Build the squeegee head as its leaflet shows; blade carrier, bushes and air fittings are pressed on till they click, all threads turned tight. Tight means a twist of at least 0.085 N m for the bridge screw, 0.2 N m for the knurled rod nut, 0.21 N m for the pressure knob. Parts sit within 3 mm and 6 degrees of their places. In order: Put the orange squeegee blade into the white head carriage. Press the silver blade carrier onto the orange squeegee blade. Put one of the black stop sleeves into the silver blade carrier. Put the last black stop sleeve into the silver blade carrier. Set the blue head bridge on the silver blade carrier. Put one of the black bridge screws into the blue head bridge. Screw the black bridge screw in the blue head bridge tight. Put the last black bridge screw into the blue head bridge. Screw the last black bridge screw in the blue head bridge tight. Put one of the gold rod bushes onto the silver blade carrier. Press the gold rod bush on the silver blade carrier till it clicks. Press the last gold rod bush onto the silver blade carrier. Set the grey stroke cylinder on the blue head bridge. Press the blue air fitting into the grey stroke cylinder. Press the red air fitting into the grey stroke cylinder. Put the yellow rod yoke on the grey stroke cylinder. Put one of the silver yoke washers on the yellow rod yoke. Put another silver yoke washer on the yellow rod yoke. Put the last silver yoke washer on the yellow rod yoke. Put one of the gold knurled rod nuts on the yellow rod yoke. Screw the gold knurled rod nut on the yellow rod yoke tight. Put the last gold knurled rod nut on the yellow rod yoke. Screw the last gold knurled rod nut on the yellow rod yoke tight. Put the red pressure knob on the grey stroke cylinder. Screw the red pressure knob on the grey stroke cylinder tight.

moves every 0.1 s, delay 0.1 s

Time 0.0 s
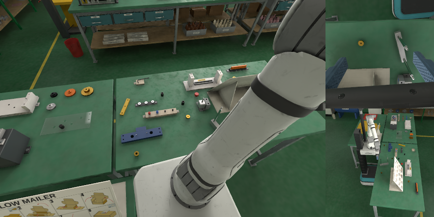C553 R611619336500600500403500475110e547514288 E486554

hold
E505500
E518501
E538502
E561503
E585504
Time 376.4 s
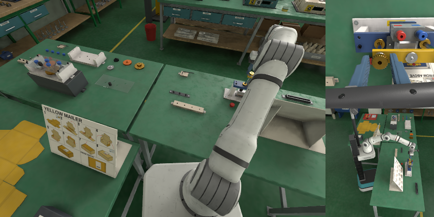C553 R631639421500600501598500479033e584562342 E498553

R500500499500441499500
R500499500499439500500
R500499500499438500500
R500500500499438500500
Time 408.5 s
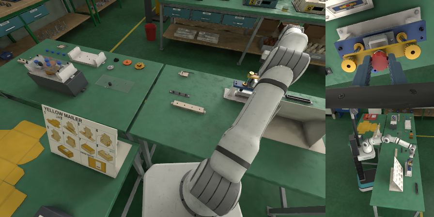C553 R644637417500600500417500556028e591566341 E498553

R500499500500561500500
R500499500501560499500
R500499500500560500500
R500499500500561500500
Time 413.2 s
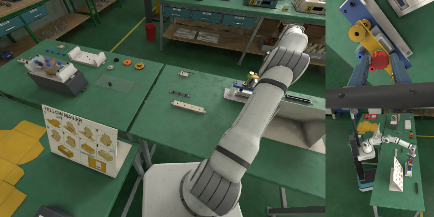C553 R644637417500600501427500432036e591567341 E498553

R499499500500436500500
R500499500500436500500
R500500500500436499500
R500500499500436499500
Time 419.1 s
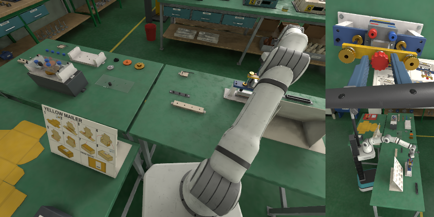C553 R644637417500600500600500499036e591567341 E498553

R500500500500438500500
R500499500500438500500
R500499500500439500500
R500499500500439500500
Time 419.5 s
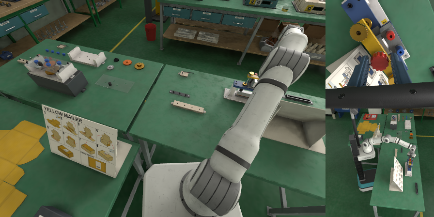C553 R644637417500600500566500575036e591567341 E498553

R500500500500438500500
R500500500500438500500
R500500500500438500500
R500500499500438500500
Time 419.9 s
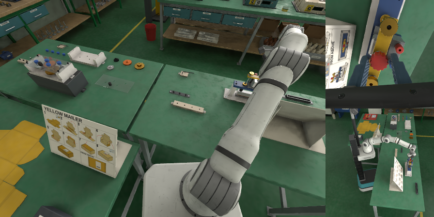C553 R644637417500600501486499599036e591567341 E498553

R500500499500438500500
R500499500500439499500
R500499500500439499500
R500500500500438500500
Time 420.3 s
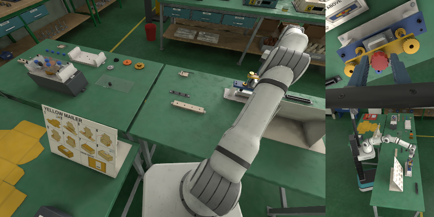C553 R644637417500600501416499555036e591566341 E498553

R500500500499438500500
R500500500499438500500
R499500500500438499500
R500500500500439500500
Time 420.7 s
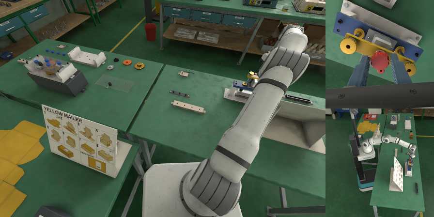C553 R644637417500600500404500473036e591567341 E498553

R500499500500439500500
R500500500500438500500
R500500499500438500500
R500499499500438500500
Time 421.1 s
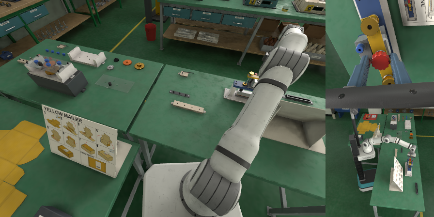C553 R644637417500600500458500409036e591567341 E498553

R500499500500439500500
R500500500500442499500
R500500500500462499500
R500500499500484500500
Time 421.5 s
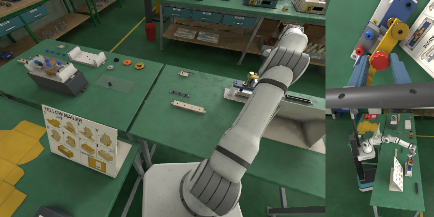C553 R644637417500600500539500408036e591567341 E498553

R500500500
hold
hold
R500499500500500500465
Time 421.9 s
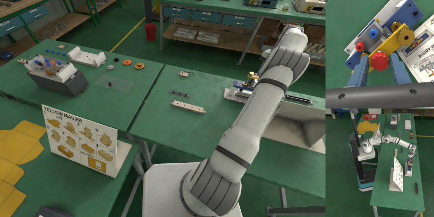C553 R644637417500600500552500414036e591567341 E498553

hold
hold
hold
hold
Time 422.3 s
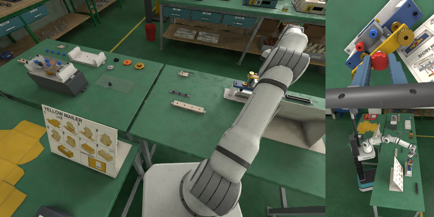C553 R644637417500600500552500414028e591567341 E498553

hold
R499500500500513500500
R499500500500536500500
R500500500500555500500
R500500500500562500500
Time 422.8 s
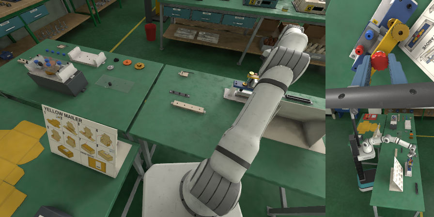C553 R644637417500600500523500403028e591566341 E498553

R500500500500563500500
R500500501501563500500
R500500501501563500500
R500500501501563500500
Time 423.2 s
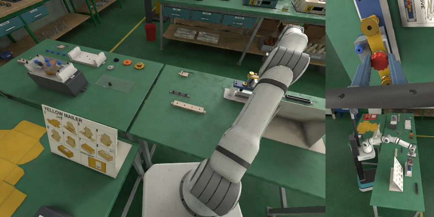C553 R644637417500600500440500420028e591567341 E498553

R500500501501563500500
R500500501501563500500
R500500501501563500500
R500500501501564500500
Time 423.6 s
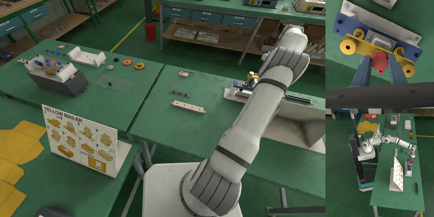C553 R644637417500600500400500493028e591567341 E498553

R501500501501564500500
R501500500500564500500
R501500500500564500500
R501500500500564500500
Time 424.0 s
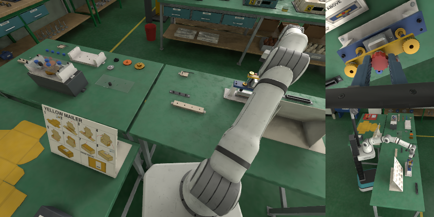C553 R644637417500600500431500572028e591567341 E498553

R500500500500564500500
R500500500500564500500
R500500500500565500500
R500500500501565500500
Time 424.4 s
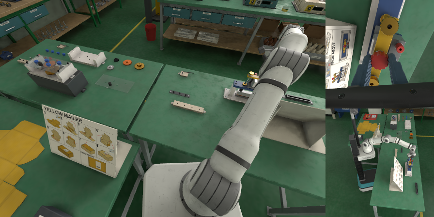C553 R644637417500600500509500600029e591567341 E498553

R500500500501565500500
R499500500500565500500
R500500501500565500500
R500500500500565500500
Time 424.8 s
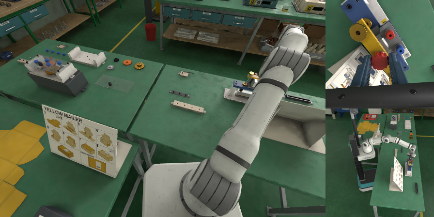C553 R644637417500600500583500556029e591566341 E498553

R500500500500565500500
R500500500500565500500
R500500500500552500500
R500500500500529500500
